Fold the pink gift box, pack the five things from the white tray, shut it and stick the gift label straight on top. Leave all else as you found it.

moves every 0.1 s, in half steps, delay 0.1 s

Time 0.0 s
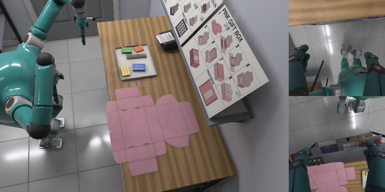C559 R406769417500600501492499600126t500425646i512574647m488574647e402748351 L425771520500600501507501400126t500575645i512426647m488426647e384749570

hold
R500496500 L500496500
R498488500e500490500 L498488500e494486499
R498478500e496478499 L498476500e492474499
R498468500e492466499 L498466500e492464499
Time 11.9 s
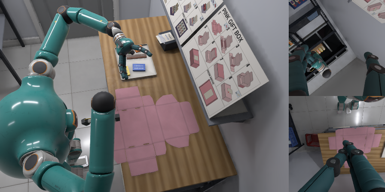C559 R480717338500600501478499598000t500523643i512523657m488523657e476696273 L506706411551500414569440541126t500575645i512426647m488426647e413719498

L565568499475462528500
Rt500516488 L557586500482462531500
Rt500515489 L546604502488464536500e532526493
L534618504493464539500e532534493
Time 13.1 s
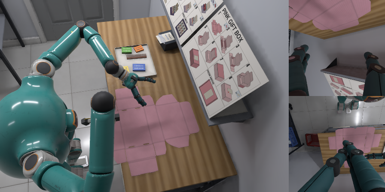C559 R480716338500600501478499597000t500522643i512523657m488523657e476695273 L522773419581552474535493593126t500575645i512426647m488426647e431739494

L478548555504468533500e505522497
Rt500516488 L482536558503468531500e502520498
Rt500515489 L484524558501468529500e502518498
L486514558500468526500e500516500
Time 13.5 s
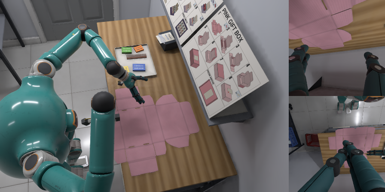C559 R480717338500600501478499597000t500523643i512523657m488523657e476695273 L517785431568573494514496599126t500575645i512426647m488426647e431745494

Rt500516488 L486508556496470522500e496516501
Rt500515489 L487502551495472517500e496512501
L486500544497474516500e496510501
Rt500516488 L488498536498480514500e498508500
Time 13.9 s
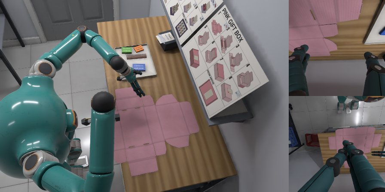C559 R480717338500600501478499597000t500523643i512523657m488523657e476695273 L514787444555583506492499600126t500575645i512426647m488426647e430748494

Rt500515489 L491498529496484510500e498506500
L492500521497488508500e498506502
Rt500516488 L496498513499492504500
Rt500515489
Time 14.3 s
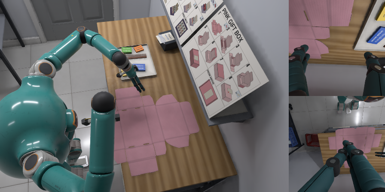C559 R480717338500600501478499597000t500522643i512523657m488523657e476695273 L511787451547588510479500598126t500575645i512426647m488426647e430749495

hold
Rt500516488
Rt500515489
Lt500499500i500501500m500501500
R516520501501500496500t500516488e494500489 Lt500491500i500509500m500509500
R540552501502500490500t500515489e484502473 Lt500488500i500512500m500512500
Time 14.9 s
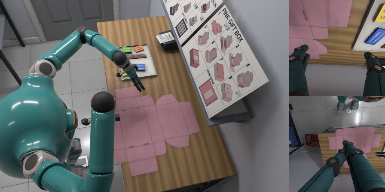C559 R480717338500600501478499597000t500522643i512523657m488523657e476695273 L511787452546588511478500597126t500575646i512426647m488426647e430749495

R557570498502500486500e487510469 L500500500500500502500t500489500i500511500m500511500
R561576498505500485500t500516488e499526471 Lt500492500i500511500m500511500
R559574500505500485500t500515489e504530476 Lt500493500i500511500m500511500
R559576498503500484500 Lt500494500i500511500m500511500
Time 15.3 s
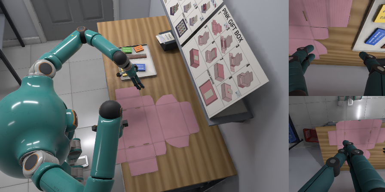C559 R492730338510600503478499598000t500523643i512523657m488523657e474698267 L511787451546588511478500597105t500562646i512440647m488440647e430749494

R559574498503500482500t500516488 Lt500494500i500511500m500511500
R559574500505500483500t500515489 Lt500494500i500511500m500511500
R559576500505500485500 Lt500493500i500511500m500511500
R559576500503500484500t500516488 Lt500492500i500511500m500511500
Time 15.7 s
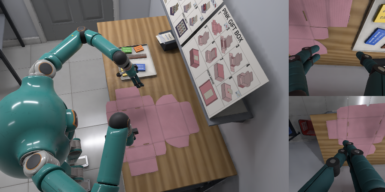C559 R505747338522598505478500598000t500523643i512523657m488523657e476705264 L511787451545588511478500597084t500555646i512453647m488453647e430749494

R561576500503500484500t500515489 Lt500491500i500512500m500512500
R559574500505498485500 Lt500491500i500512500m500512500
R559574500505498483500t500516488 Lt500491500i500512500m500512500
R559576500505500483500t500515489 Lt500491500i500513500m500513500
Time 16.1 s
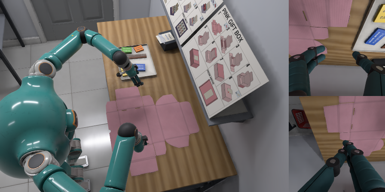C559 R519764338532594507478500597000t500523643i512523657m488523657e479713262 L511787452545588511478500597061t500545646i512466647m488466647e430749494

R559576500505500485500 Lt500489500i500513500m500513500
R561576500503500484500t500516488 Lt500488500i500512500m500512500
R544556502502500488500t500515489 Lt500487499i500506499m500506499
Lt500487499i500505499m500505499
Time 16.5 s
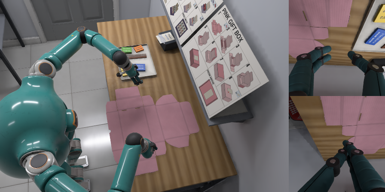C559 R533781338543590510477500597000t500523643i512523657m488523657e482722262 L511787451545588511478500597035t500533646i512481647m488481647e430749494

R504502501t500516488 Lt500487500
Rt500515489 Lt500497499i500504499m500504499
Lt500501500i500500501m500500501
Rt500516488 Lt500497499i500501500m500501500
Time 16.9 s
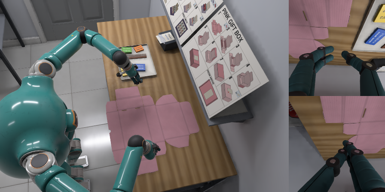C559 R535784338545589510477500597000t500523643i512523657m488523657e483724262 L511787451546588511478500597016t500519646i512485646m488485646e430749494

R510524500t500515489 L510522500t500489497i500505498m500505498
R526560502 L525556498t500483494i500510496m500510496
R534580504t500516488e518534515 L531578497t500501500i500499500m500499500
R534578504t500515489e517532517 L531574497t500500501i500501500m500501500
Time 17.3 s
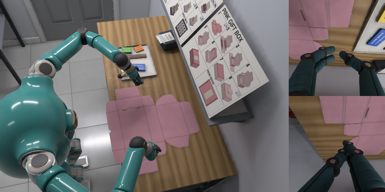C559 R538790338545589510477500597000t500523643i512523657m488523657e484727263 L513793451545589511478500597004t500511643i512490645m488490645e431752493

R528568503502500498500e514534515 L525566498t500507504i500494503m500494503
R522562504t500516488e512532514 L521560497
R516552503t500515489 L516548499
R512546502 L508544499i500498500m500498500
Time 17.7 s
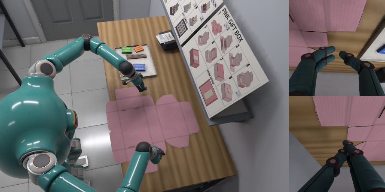C559 R544805339546588511477500597000t500523643i512523657m488523657e488734267 L520808451545588511478500597010t500515645i512487646m488487646e434760490

R508538499t500516488 L506538501
R504532501t500515489 L504532499
R502526500 L502526500
R500520500t500516488 L502520500
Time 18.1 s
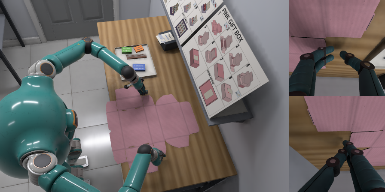C559 R546815339546588511477500597000t500523643i512523657m488523657e489739269 L521817451545589511478500597013t500515645i512486646m488486646e434765488

R500512500t500515489 L500514500
Li500499501
Rt500516488 L500510502500500502500
Rt500515489i500486498 Li500498502
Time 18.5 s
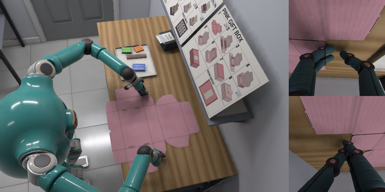C559 R546816339546588511477499597000t500522643i512522657m488522657e489740269 L522818450546588510478500598012t500515645i512487645m488485646e434766488

Ri500484497 L497510504i500497502
R496508501t500516488i500483497 L494510499
R487508502t500515489i500482497 L487508492i500497502
R471508501i500486498 L474508485i500496503
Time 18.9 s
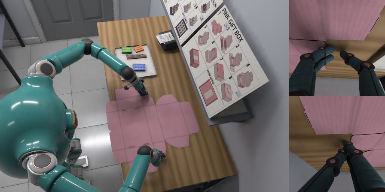C559 R546816340546588512477499597000t500522643i512521657m488522657e489740269 L522818450546588510478501598012t500515645i512487645m488485646e434766488

R456508496t500517488i500486498 L460508483
R445506489t500516489i500483497 L448508483i500494503
R440506484i500484497 L440508484i500493503
R436506483t500516488i500487498 L438508483i500493503
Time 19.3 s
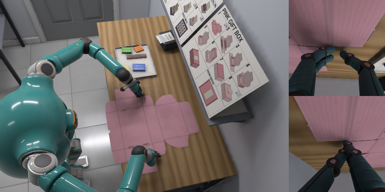C559 R538816339546588512477499597000t500522643i512522658m488522657e487740266 L514818447546588510478501598011t500515645i512488646m488485646e431766490

R436506481t500515490i500489498 L436508483i500492503
R442506482i500491499e487492482 L440508486
R450506485t500516488i500492499 L449508489
R467506492t500515489 L467508492i500493502
